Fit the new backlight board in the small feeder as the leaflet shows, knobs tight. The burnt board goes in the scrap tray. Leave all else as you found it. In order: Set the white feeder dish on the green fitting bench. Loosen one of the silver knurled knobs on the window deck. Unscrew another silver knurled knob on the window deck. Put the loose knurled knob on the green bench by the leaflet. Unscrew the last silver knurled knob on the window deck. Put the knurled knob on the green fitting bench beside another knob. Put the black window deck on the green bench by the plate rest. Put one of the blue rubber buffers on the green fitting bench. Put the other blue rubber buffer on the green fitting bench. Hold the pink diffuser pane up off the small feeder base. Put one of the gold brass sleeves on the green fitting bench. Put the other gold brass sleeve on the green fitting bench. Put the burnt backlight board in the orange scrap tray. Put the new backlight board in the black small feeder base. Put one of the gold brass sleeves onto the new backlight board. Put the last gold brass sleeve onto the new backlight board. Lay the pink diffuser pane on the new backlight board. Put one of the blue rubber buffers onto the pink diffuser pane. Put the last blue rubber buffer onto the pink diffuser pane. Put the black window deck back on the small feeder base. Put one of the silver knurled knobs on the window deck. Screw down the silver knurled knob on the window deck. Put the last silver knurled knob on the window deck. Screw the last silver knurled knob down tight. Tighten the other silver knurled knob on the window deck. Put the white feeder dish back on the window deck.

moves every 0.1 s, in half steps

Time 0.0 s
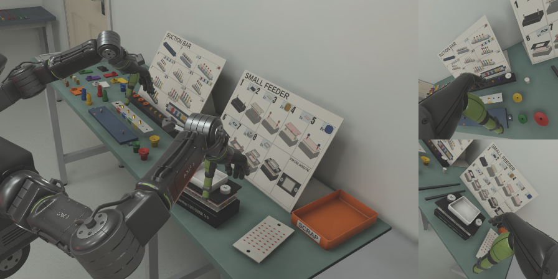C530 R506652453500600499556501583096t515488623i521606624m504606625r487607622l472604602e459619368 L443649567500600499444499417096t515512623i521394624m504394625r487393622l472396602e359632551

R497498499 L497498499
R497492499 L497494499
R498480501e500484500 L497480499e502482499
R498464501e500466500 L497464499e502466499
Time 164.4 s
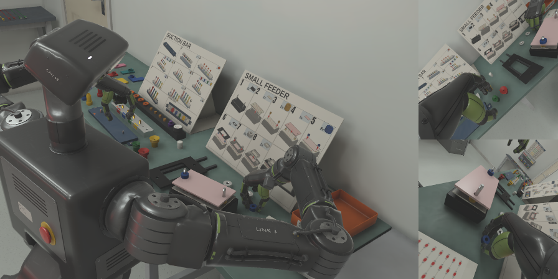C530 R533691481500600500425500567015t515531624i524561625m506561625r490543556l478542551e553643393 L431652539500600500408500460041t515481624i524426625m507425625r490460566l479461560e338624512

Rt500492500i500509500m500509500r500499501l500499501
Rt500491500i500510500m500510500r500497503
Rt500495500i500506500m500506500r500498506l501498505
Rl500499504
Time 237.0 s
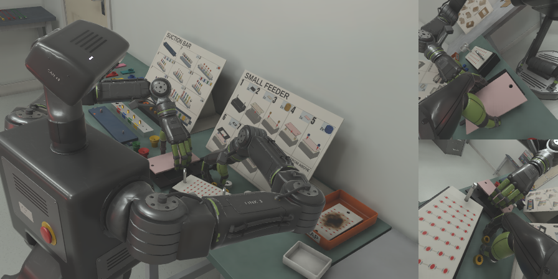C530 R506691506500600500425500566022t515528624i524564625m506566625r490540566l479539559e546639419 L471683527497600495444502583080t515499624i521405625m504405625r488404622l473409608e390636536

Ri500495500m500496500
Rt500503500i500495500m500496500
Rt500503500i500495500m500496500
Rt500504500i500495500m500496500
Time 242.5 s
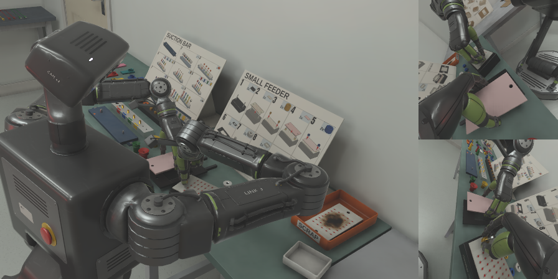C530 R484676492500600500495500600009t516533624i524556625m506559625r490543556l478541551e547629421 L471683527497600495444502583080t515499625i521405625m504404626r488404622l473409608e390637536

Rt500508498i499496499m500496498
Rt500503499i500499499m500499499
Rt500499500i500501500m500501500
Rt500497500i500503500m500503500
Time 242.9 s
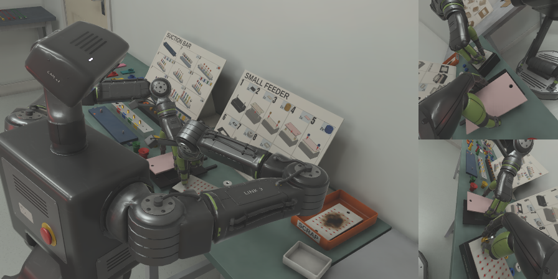C530 R484676492500600500495500600012t516532624i524557625m506560625r490543556l478541551e547629421 L471683527497600495444502583080t515499625i521405625m504404626r488404622l473409608e390637536

Rt500495500i500505500m500505500
Rt500490500i500513500m500510500r500498504l500499502
Rt500494500i500510500m500508500r500499504l500498505
Rr500498507l500499504
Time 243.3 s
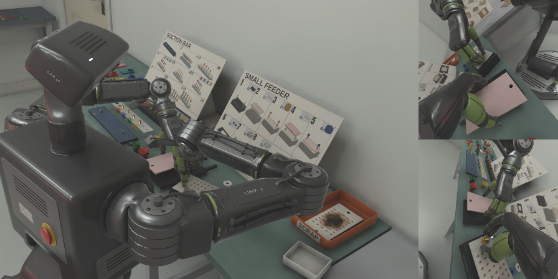C530 R484676492500600500495500600027t516525624i524566625m506567625r490542558l478541552e547629421 L471683527497600495444502583080t515499625i521405625m504404626r488404622l473409608e390637536

hold
Rt499500500r500500503l501500502
R499496498r500500502
R499484498r500500502l500500502
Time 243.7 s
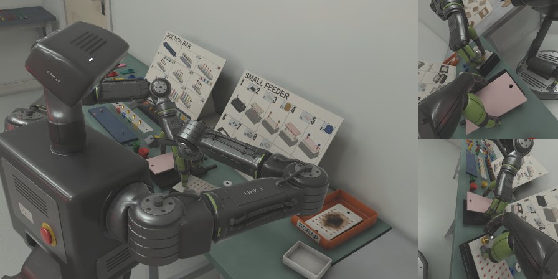C530 R484676492500600500495500600031t515524624i524569625m506570625r490541564l479540557e547629421 L471683527497600495444502583080t515499625i521405625m504404626r488404622l473409608e390637536

R501470497l500500502
R500454496r500500501
R501442497500498500500e498464501
R509438499500492500500r500500501e504458491
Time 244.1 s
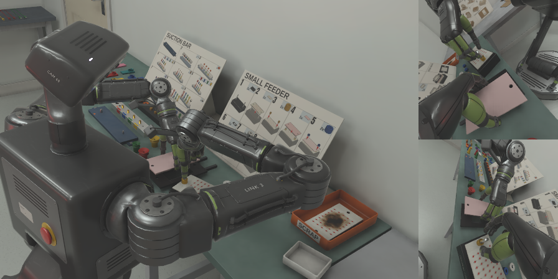C530 R484669492500600500495500600031t515524624i524569625m506570625r490541565l478540559e547623421 L471683527497600495444502583080t515499625i521405625m504404626r488404622l473409608e390637536

R524442501500482500500l500499501
R551462506500462500500e521484454
R576478512500444500500e522500449
R588492514500438500500l501500500
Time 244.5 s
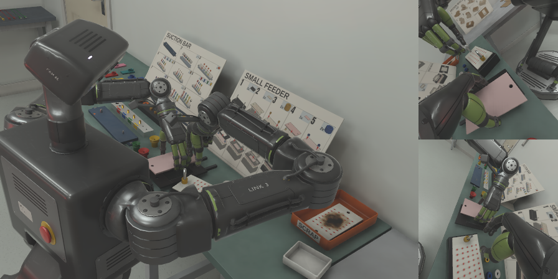C530 R494659494500600500469501595031t515524624i524569625m506570625r490540566l478539560e550619413 L471683527497600495444502583080t515499625i521405625m504404626r488404622l473409608e390636536

R588502514501438502500
R578524513503442501500
R565554509502450499500
R544576506502464499500
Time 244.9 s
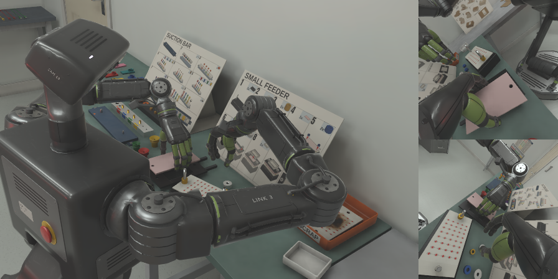C530 R511665497499600500433500574031t515524624i524569625m506570625r490540566l479539559e551628411 L472683527497600495444502583080t515499625i521405625m504404626r488404622l473409608e390636536

R525580503502480499500
R512568500502490499500
R504550500
R502528499e498510501
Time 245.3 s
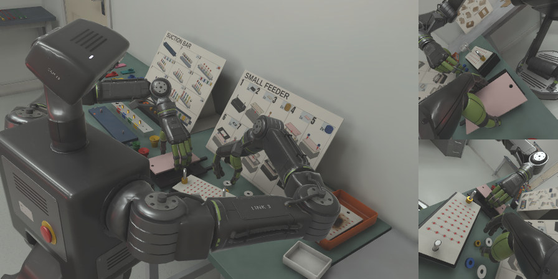C530 R515680498499600500426499567031t515524624i524569625m506570625r490540566l479539559e550637411 L472683527497600495444502583080t515499625i521405625m504404626r488404622l473409608e390636536

R499510498e500500500
hold
hold
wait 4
R499496498
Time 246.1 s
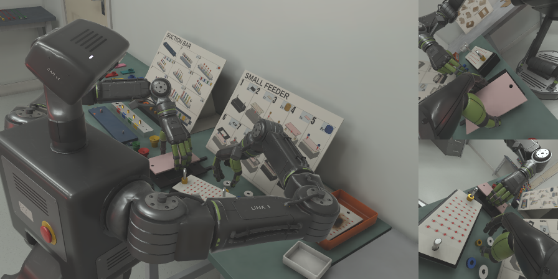C530 R515681498500600500426499567031t515524624i524569625m506570625r490540566l479539559e550637411 L472683527497600495444502583080t515499625i521405625m504404626r488404622l473409608e390636536

hold
hold
hold
R500510496
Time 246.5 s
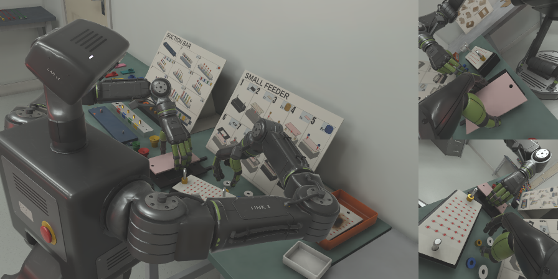C530 R515681498500600500426499567031t515524624i524569625m506570625r490540566l479539559e550636411 L472683527497600495444502583080t515499625i521405625m504404626r488404622l473409608e390636536

R501522494500498500500
R501530494
R501532497
R499532498
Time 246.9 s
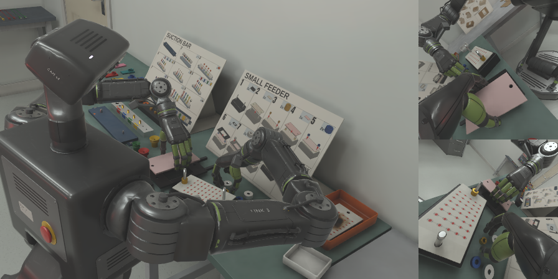C530 R515687498499600500425499566031t515524624i524569625m506570625r490540566l479539559e550640410 L472683527497600495444502583080t515499625i521405625m504404626r488404622l473409608e390636536

R499524498
R499512498
hold
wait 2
Rt500504500i499495500m500496500
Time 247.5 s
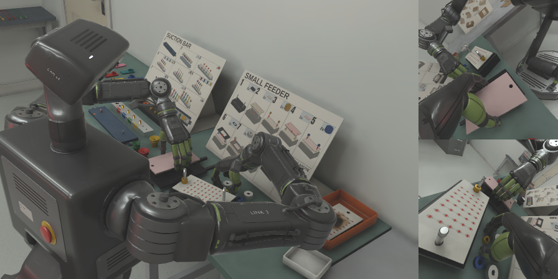C530 R515691498500600500425499566031t515524624i524569625m506570625r490540566l479539559e549642410 L472683527497600495444502583080t515499625i521405625m504404626r488404622l473409608e390636536

hold
Rt500504500i500495500m500496500
Rt500504500i500495500m500496500
Ri500495500m500496500
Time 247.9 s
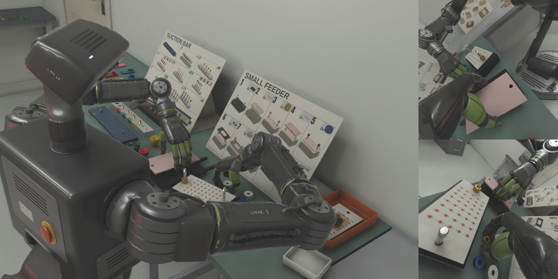C530 R515691498500600500425499566022t515528624i524564625m506566625r490540566l479539559e549642410 L472683527497600495444502583080t515499625i521405625m504404626r488404622l473409608e390636536

Rt500503500i500495500m500496500
Rt500503500i500495500m500496500
Rt500504500i500495500m500496500
Rt500504500i500494500m500496500
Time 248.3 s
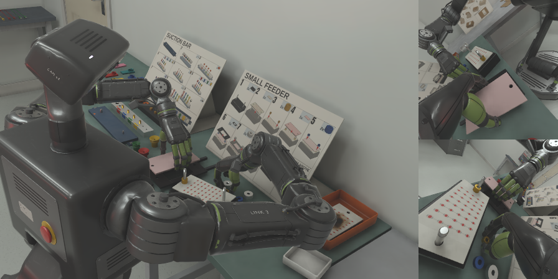C530 R515691498500600500425499566012t515532624i524557626m506560625r490540566l479539559e549642410 L472683527497600495444502583080t515499625i521405625m504404626r488404622l473409608e390636536

Rt500501500i500499500m501500500
R501498497t501505499i499498499m500499499r500500499
Rt501510497i499496498m500497498r500500497l500500498
Rt501512496i499494497m499495497
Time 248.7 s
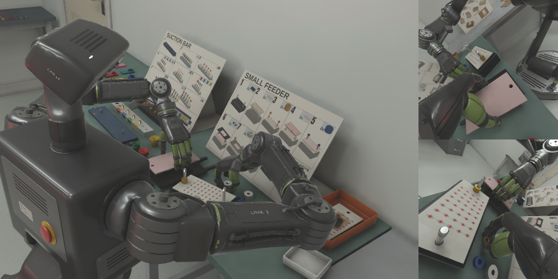C530 R515691497500600500425499566011t515533624i524556626m506560625r490540565l479539559e549642410 L472683527497600495444502583080t515499625i521405625m504404626r488404622l473409608e390636536

Rt501510497r500500497l501500497
Rt501511497i498493498m500494498r500500497
R499496498r500500497l501501497
R499488498r500500497
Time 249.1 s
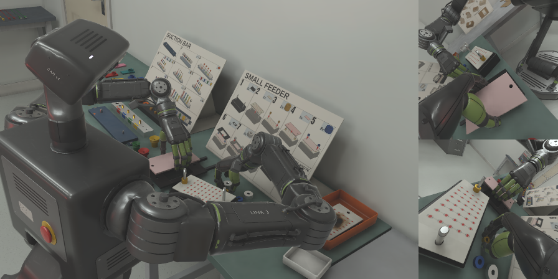C530 R515691497500600500425499566009t515534624i524556626m506559625r490540561l479539556e549642410 L472683527497600495444502583080t515499625i521405625m504404626r488404622l473409608e390636536

R499472498
R501450497500502500500t502511497r500501497l500500498
R499428494e507462500
R499408487500508500500e510450494
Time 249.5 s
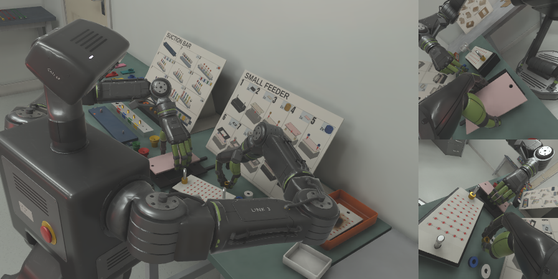C530 R515681497500600500426499567009t515533624i524556626m507559625r490541558l479540553e550637410 L472683527497600495444502583080t515499625i521405625m504404626r488404622l473409608e390636536

R498396478500516500500r499501498l500501499e513444480
R498400459500534500500
R498418433498558501500
R499450414498574501500r500501499l500501499
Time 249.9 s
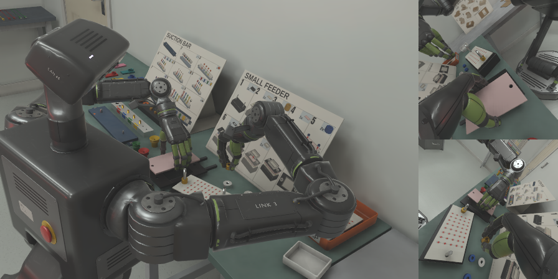C530 R515661489500600500446500584009t515533624i524556626m507559625r490542557l479541552e554625400 L471683527497600495444502583080t515499625i521405625m504404626r488404622l473409608e390636536

R498484405500580500500
R497510419500570500500
R499522449498546501500
R497522476498524501500
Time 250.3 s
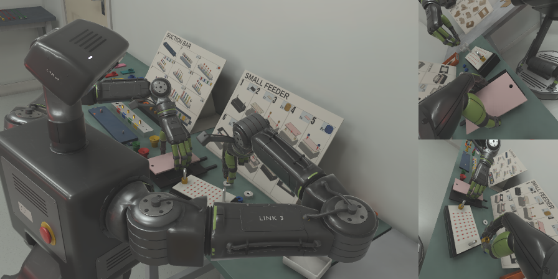C530 R514661473500600501491499600009t515533624i524556626m507559625r490542556l478542551e556622383 L472683527497600495444502583080t515499625i521405625m504404626r488404622l473409608e390636535

hold
hold
hold
hold
hold
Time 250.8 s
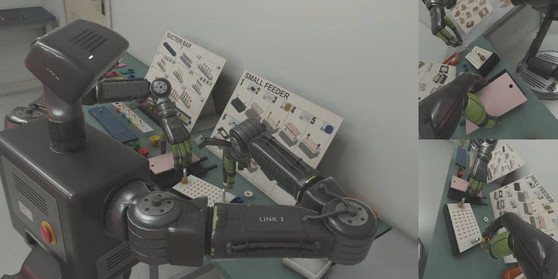C530 R514663472500600500495500600009t515533624i524556626m507559625r490543556l478542551e556622383 L472683527496600495444502583080t515499625i521405625m504404626r488404622l473409608e390636536

R489500497
R482504497
R482508497
R490508499
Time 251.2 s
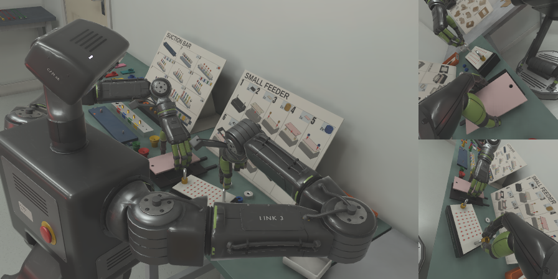C530 R511664472500600500494500600009t515533624i524556626m507559625r490543556l478542551e556623384 L472683527497600495444502583080t515499625i521405625m504404626r488404622l473409608e390636536

R494508499
R496508498
R499508498
R499508498t503512496
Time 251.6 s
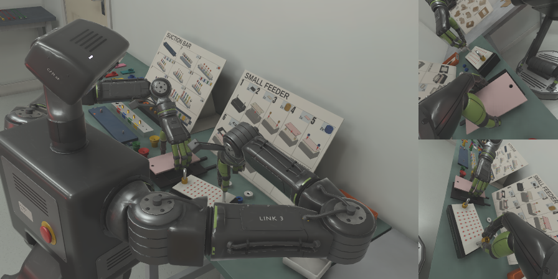C530 R511666472500600500494500600009t515533624i524556626m507559625r490543556l478542551e556624384 L472683527497600495444502583080t515499625i521405625m504404626r488404622l473409608e390636536

hold
hold
hold
R499510498
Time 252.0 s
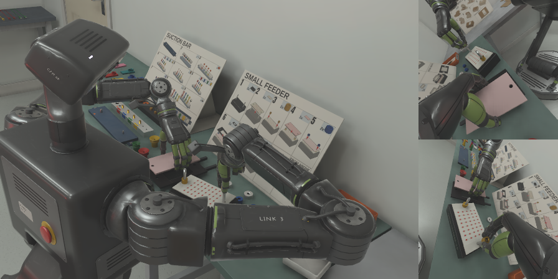C530 R511667472500600500494500600009t516534624i524556626m507559625r490543556l478542551e556624384 L472683527497600495444502583080t515499625i521405625m504404626r488404622l473409608e390636535

R499524498
R501534497
R502536499e501512494
R500530500
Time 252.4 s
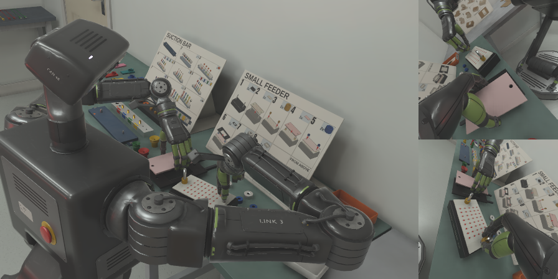C530 R511674472500600500494500600009t516534624i524556626m507559625r490543556l478542551e556627384 L472683527496600495444502583080t515499625i521405625m504404626r488404622l473409608e390636536

R499522498
R499512498
hold
hold
Rt501506499i499497499m500498500
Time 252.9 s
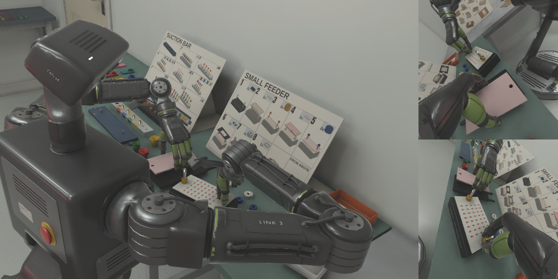C530 R511677472500600500494500600009t516533624i524556626m507559625r490543556l478542551e556628384 L472683527497600495444502583080t515499625i521405625m504404626r488404622l473409608e390637536

R499498498t499500500i500499500m500499500
Rt500498500i500502500m500502500
Rt500496500i500504500m500504500
Rt500490500i500515500m500511500r500499502l500499501
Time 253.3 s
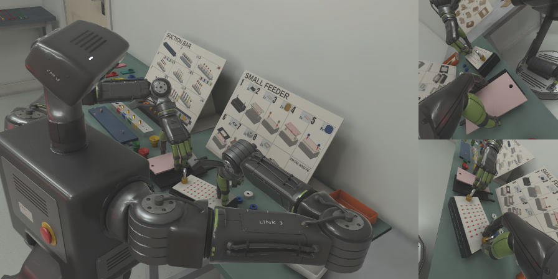C530 R511677472500600500494500600016t515530624i524559626m507562625r490542556l478542551e556628384 L472683527496600495444502583080t515499625i521405625m504404626r488404622l473409608e390637536

Ri500514499m500510500r500499504l500499503
Rt500496500i500509499m500506500l500499503
Ri500502500r500499506l501498506
Ri500499500l501499504
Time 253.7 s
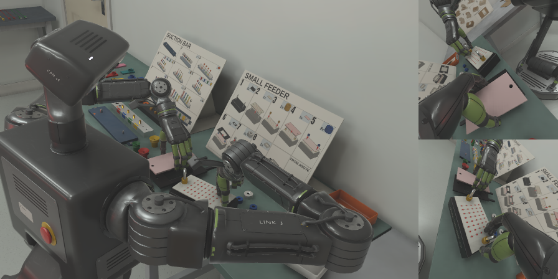C530 R511677472500600500494500600032t515524624i524571625m507570625r490541562l478539556e556628384 L472683527497600495444502583080t515499625i521405625m504404626r488404622l473409608e390637536

Rr500499505l500500503
R499490498r500500502l500500502 L499490498
R499476498r500500502 L499480498
R499458498 L499462498500498500500
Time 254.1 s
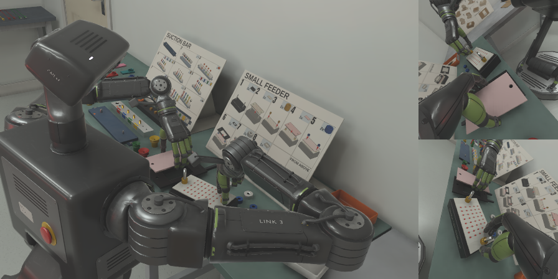C530 R511674472500600500494500600032t515524624i524570625m507570625r490540566l478539559e556627384 L472681527496600495443502582080t515499625i521405625m504404626r488404622l473409608e390636536

R499444498 L500442496500496500500
R500432496 L503422489500488500500
R502426492 L509408480500478500500
R519432477500504500500 L517416466500458500500
